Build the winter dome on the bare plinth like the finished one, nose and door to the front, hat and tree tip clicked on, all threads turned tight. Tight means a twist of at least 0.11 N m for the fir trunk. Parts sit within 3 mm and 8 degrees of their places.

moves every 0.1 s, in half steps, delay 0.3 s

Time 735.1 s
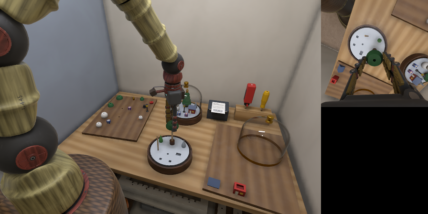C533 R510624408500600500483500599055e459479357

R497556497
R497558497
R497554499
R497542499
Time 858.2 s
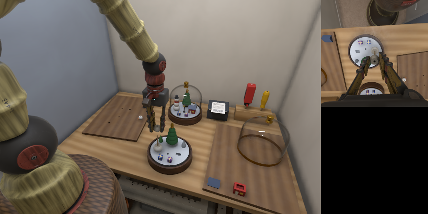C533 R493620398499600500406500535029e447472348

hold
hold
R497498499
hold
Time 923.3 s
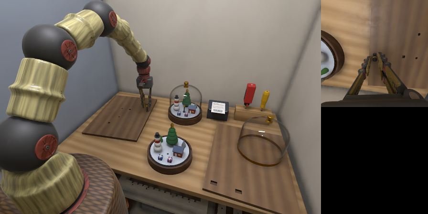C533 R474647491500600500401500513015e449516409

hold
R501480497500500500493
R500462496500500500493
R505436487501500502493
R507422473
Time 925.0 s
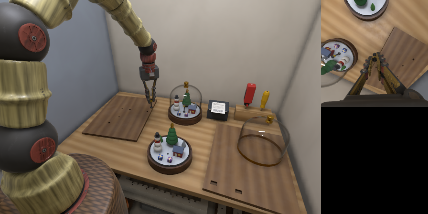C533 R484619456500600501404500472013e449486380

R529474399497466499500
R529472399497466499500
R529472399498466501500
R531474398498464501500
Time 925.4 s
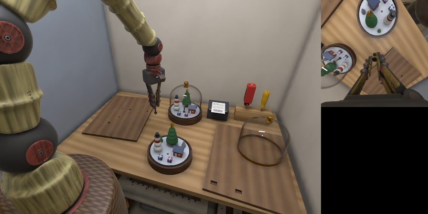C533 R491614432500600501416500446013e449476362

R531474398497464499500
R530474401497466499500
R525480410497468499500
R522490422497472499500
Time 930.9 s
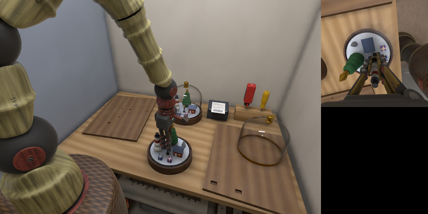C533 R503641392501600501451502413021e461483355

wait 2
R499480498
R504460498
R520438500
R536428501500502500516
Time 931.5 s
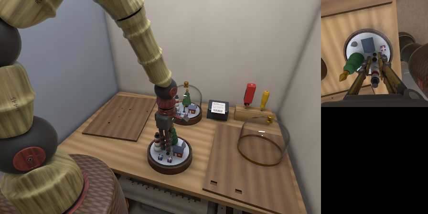C533 R503640392501600501451502413023e461482354

R549434502500508500500
R554450504501518502500
R559462504501528502500
R563466504501534502500
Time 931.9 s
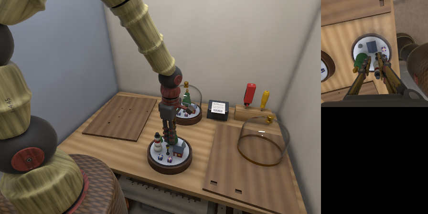C533 R509628392501600502450502413023e458478350

R570470503500536500500
R579472504500536500500
R585474503501538502500
R592474504501538502500
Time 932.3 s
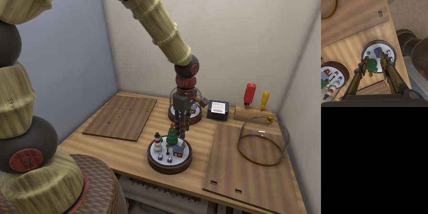C533 R524619393500600502430502428039e463478349

R595476505502538499500
R595476505502536499500
R593474506502536499500
R595476505502538499500
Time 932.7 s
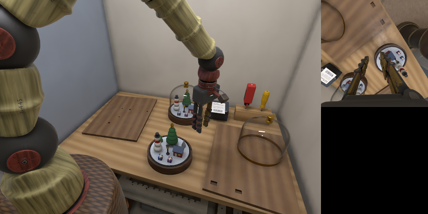C533 R544615394499600503413500450039e473482350

R595476505502538499500
R595476505502536499500
R595474505501536497500
R595476505501538497500
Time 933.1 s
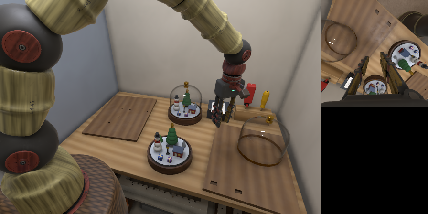C533 R565610396499600504403500476039e485488352

R595476505504538498500
R595476505504538498500
R594474503502538499500
R592476504501536497500
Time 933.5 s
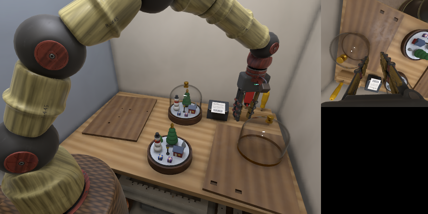C533 R583606397500600505400500500039e494495353

R586482505503534497500
R572490503503530497500
R543506502501520497500
R518520501
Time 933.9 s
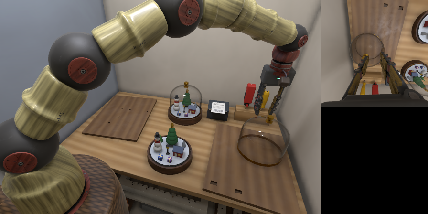C533 R606601399501600507405499531039e509512355

R502516499
hold
hold
hold
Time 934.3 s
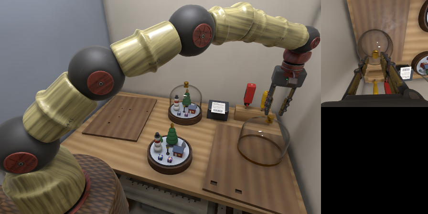C533 R613604399502600507408500539039e514519356

hold
hold
hold
hold
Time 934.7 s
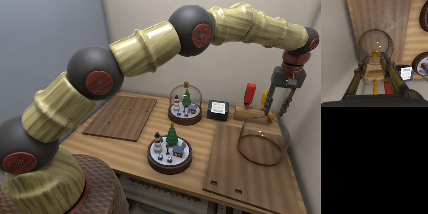C533 R613604399503600507408500539039e514519356

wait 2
R494506501
R494516501
R491526500
R493528499
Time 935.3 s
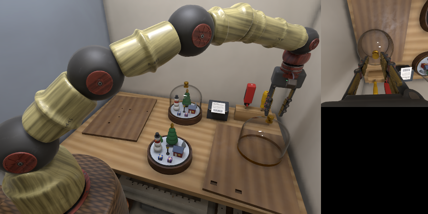C533 R613604399503600507408500539039e514519356

R496526500
R496518500
hold
R497498497
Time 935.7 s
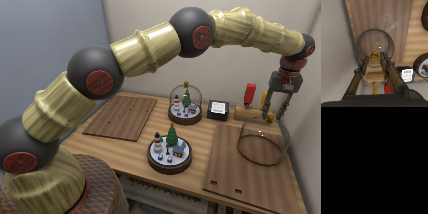C533 R612610400503600507408500539039e514520357

R497494497
R497496497502500499483
hold
hold
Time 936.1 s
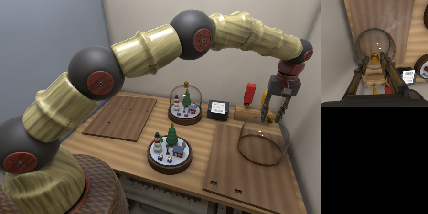C533 R612613400503600507408500539039e514521357

hold
hold
hold
hold
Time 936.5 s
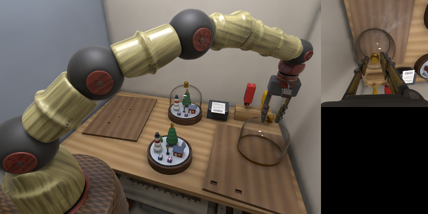C533 R612613400503600507408500539038e514521357

hold
hold
R495494498500500500496
hold
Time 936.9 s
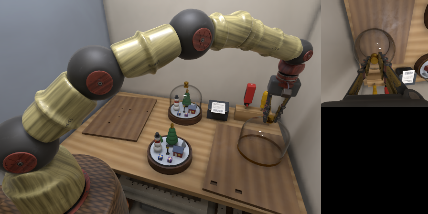C533 R612613400503600507408500539025e514521357

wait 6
R495492498
hold
hold
hold
R497478499500500500490
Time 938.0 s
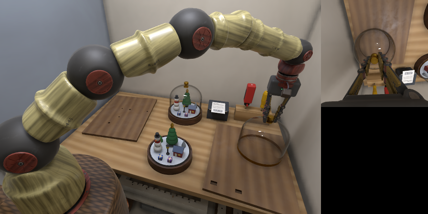C533 R612613400503600507408500539024e514520357

R495458498
R484432499
R468414497
R446410498
R427416498
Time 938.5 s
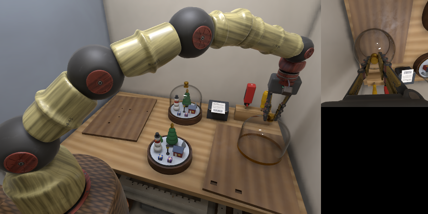C533 R612610400503600507408500539024e514519356

R413430498
R408440496
R402452496
R400456497
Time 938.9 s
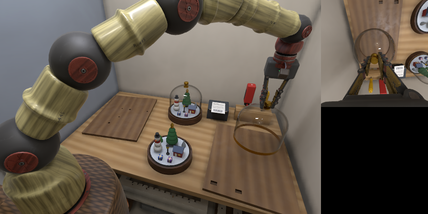C533 R599591400504600507408501539024e500499353

R397460496
R397460496
R395462497501498502500
R395462497
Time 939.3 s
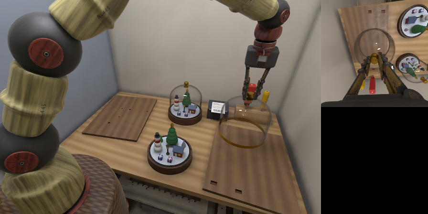C533 R582583399504600507408501539024e487487351

R395464497
R397464496
R396464499
R396462499
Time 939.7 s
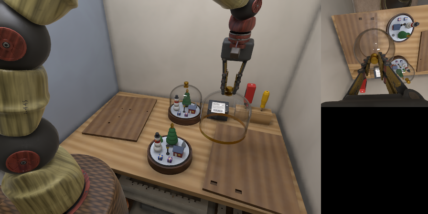C533 R557575399504600508408501538024e465472344

R395462497
R397464496
R395466497
R398472498
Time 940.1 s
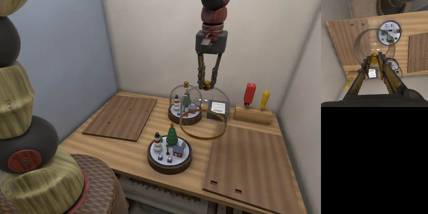C533 R535569398504600508408500538024e448465338

R406494497
R421518496
R453530497
R483528501
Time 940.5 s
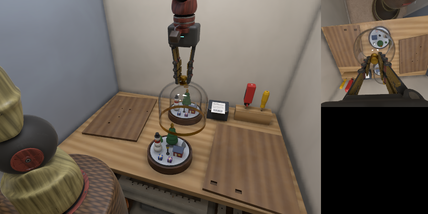C533 R513564398504600508408501538024e433462329

R500518500
hold
hold
hold
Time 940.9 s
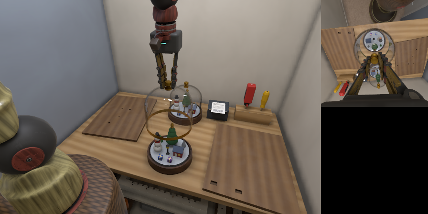C533 R505571398503600508408500538024e431462329

hold
hold
R500498500
hold
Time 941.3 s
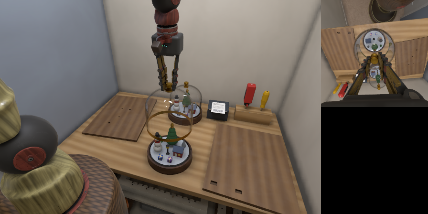C533 R505571398503600508408500538024e431462329

hold
hold
hold
hold
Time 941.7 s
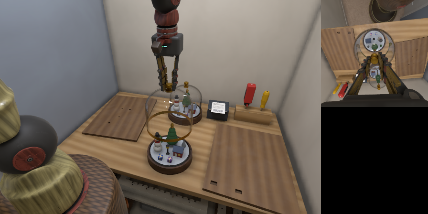C533 R505571398503600508408500538024e431462329

hold
hold
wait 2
R498510496
R497528497
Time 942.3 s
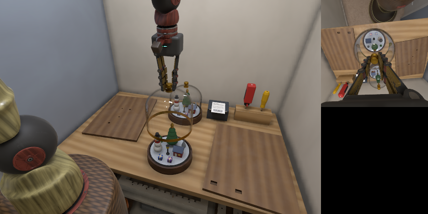C533 R505571398503600508408500538024e431462329

R496550495
R497566497
R497576497
R497578497
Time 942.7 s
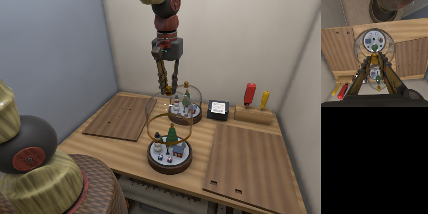C533 R505578398503600508408500538024e433463330

R497576497
R496572495
R498554496
R498536496
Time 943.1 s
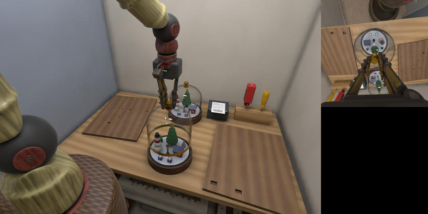C533 R505596398503600508408500538024e440466336

R497514497
hold
hold
hold
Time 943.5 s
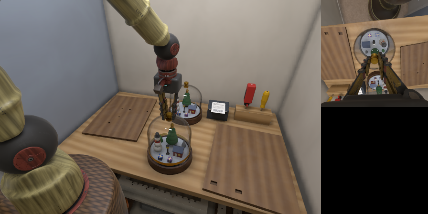C533 R505605397503600508408500538024e444469340

hold
hold
hold
hold
hold
